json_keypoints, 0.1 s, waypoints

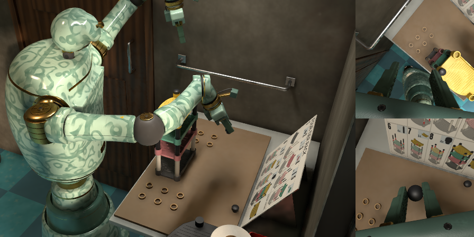R 627 22 259, 52 12 -85, 23 -97 0, 25. L 423 287 479, 21 4 -98, 19 -98 0, 52. Base. Camera 552 -1130 1114, -8 81 -59, 99 11 2
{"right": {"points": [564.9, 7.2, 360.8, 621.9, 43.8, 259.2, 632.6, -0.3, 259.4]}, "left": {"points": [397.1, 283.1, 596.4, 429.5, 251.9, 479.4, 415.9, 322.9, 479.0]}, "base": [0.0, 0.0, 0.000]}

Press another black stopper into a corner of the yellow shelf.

{"right": {"points": [549.5, 22.4, 380.4, 606.1, 54.8, 278.1, 614.6, 20.1, 278.1]}, "left": {"points": [396.5, 283.1, 596.1, 429.0, 251.9, 479.2, 415.4, 323.0, 478.8]}}
